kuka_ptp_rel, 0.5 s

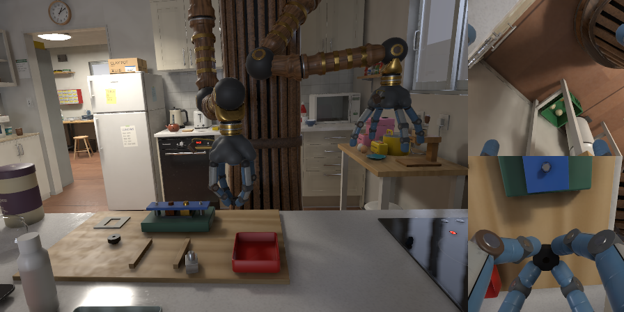R joints -9 4 -5 96 0 -100 -112, 553 -128 942, 0 -1 -100, -59 81 0, 25, tips 0 -22 178, 22 0 177, 0 22 178, -22 0 177. L joints -64 47 130 132 -35 -96 9, 338 382 1043, 0 0 -100, 0 -100 0, 195, tips 0 110 179, 110 0 179, 0 -110 179, -110 0 179. Torso joints 665. Camera 1289 -91 1231, -97 -4 -22, -3 100 -5

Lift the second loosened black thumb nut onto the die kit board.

R: PTP_REL {A1 -0.98, A2 0.53, A3 -0.09, A4 -8.16, A5 0.16, A6 7.60, A7 15.89}
R: GRIP(9.5)
R: SET_thumb({thumb_x 0.0, thumb_y -5.8, thumb_z 2.9})
R: SET_index({index_x 5.8, index_y 0.0, index_z 3.8})
R: SET_middle({middle_x 0.1, middle_y 6.8, middle_z 3.9})
R: SET_ring({ring_x -6.6, ring_y 0.1, ring_z 3.8})
